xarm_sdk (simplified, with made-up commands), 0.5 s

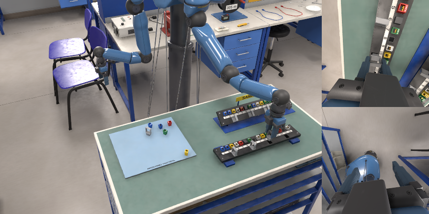R 271 -399 -7, 0 0 -100, -42 -91 0, 94. L 302 787 99, 0 0 -100, -56 -83 0, 31. Base. Camera 1506 953 1148, -64 -45 -62, -56 83 -3
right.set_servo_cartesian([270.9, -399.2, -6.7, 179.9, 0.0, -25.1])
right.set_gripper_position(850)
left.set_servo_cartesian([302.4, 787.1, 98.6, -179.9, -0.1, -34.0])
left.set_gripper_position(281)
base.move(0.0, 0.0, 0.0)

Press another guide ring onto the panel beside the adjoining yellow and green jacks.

right.set_servo_cartesian([271.0, -399.7, -7.1, 179.8, 0.0, -25.1])
left.set_servo_cartesian([300.0, 792.9, 90.6, -179.8, -0.1, -34.2])
left.set_gripper_position(0)
